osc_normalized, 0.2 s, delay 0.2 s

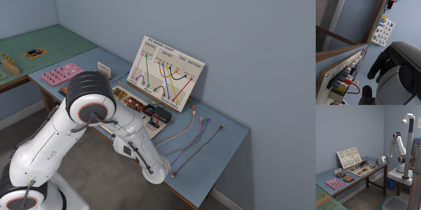R 515 28 917, 77 56 -29, -59 81 -1, 7, tips 24 46 155, 25 87 156, 9 62 105, -14 57 94, -31 56 83. Base. Camera 11 -449 1719, 62 42 -66, 63 -77 11

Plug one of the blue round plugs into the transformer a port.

[-0.156, -0.006, 0.125, 0.000, 0.000, 0.000, 0.90, 0.000, 0.000, 0.000, 0.000, 0.000, 0.000, 0.000, 0.000, 0.000, 0.000, 0.000, 0.000, 0.000, 0.000, 0.000, 0.000, 0.000, 0.000]
